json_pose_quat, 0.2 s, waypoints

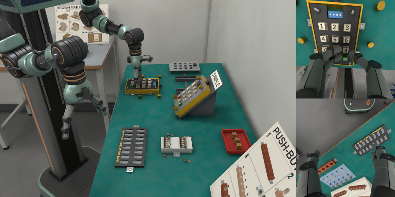R 476 -204 202, 0 0 -100, 0 100 0, 126, tips 0 -75 146, 12 74 147, -12 74 147. L 270 294 61, 0 0 -100, 57 -82 0, 17, tips 0 17 146, 12 -17 146, -12 -16 147. Base. Camera 1031 -570 679, -53 66 -54, 79 61 -4
{"right": {"position": [0.476, -0.204, 0.202], "rotation": [0.001, 0.000, -1.000, 0.000], "gripper": 0.126, "thumb": [0.000, -0.075, 0.146], "index": [0.012, 0.074, 0.147], "middle": [-0.012, 0.074, 0.147]}, "left": {"position": [0.270, 0.294, 0.061], "rotation": [0.002, -0.954, -0.299, 0.002], "gripper": 0.017, "thumb": [0.000, 0.017, 0.146], "index": [0.012, -0.017, 0.146], "middle": [-0.012, -0.016, 0.147]}, "base": [0.000, 0.000, 0.000]}

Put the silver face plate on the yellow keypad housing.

{"right": {"position": [0.477, -0.204, 0.202], "rotation": [0.001, 0.000, -1.000, 0.001]}, "left": {"position": [0.271, 0.299, 0.080], "rotation": [0.001, -0.954, -0.299, 0.002]}}
